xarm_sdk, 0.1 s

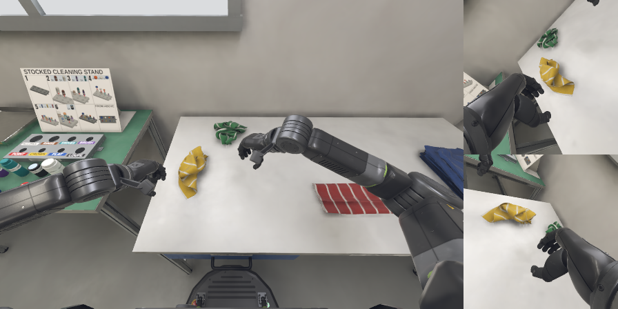R 453 -62 977, 4 3 -100, 77 63 5, 42, tips 15 18 124, 21 75 125, 4 75 125, -12 76 122, -28 78 109. L 371 245 953, 4 -1 -100, -98 20 -4, 43, tips 15 -18 124, 21 -76 125, 4 -76 125, -12 -77 122, -28 -79 109. Base. Head 0 47. Camera 78 1 1426, 67 0 -74, 0 -100 0
right.set_servo_cartesian([453.2, -61.7, 977.0, 177.2, 0.1, 129.4])
right.set_gripper_position(369)
right.move_thumb(14.9, 18.4, 124.0)
right.move_index(21.2, 74.9, 125.3)
right.move_middle(4.1, 75.3, 125.1)
right.move_ring(-12.4, 76.1, 121.7)
right.move_little(-28.0, 78.2, 109.2)
left.set_servo_cartesian([371.1, 245.5, 952.9, -177.6, 0.0, -101.8])
left.set_gripper_position(384)
left.move_thumb(15.1, -17.6, 124.2)
left.move_index(21.2, -76.1, 125.3)
left.move_middle(4.0, -75.9, 125.1)
left.move_ring(-12.3, -76.7, 121.9)
left.move_little(-27.6, -78.9, 109.1)
base.move(0.0, 0.0, 0.0)
head.move(0.0, 47.0)

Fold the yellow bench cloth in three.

right.set_servo_cartesian([476.8, -15.7, 971.1, 176.9, -0.3, 134.4])
right.set_gripper_position(370)
right.move_thumb(14.9, 18.3, 124.0)
right.move_index(21.3, 74.2, 125.3)
right.move_middle(4.1, 75.3, 125.2)
right.move_ring(-12.4, 75.9, 121.7)
right.move_little(-27.9, 78.1, 109.2)
left.set_servo_cartesian([366.7, 247.3, 949.9, -177.6, -0.1, -103.8])
left.move_thumb(15.3, -17.6, 124.2)
left.move_index(21.1, -75.5, 125.1)
left.move_middle(4.0, -76.1, 124.8)
left.move_ring(-12.3, -76.5, 121.8)
left.move_little(-27.7, -79.6, 109.0)
base.move(0.0, 0.1, 0.0)
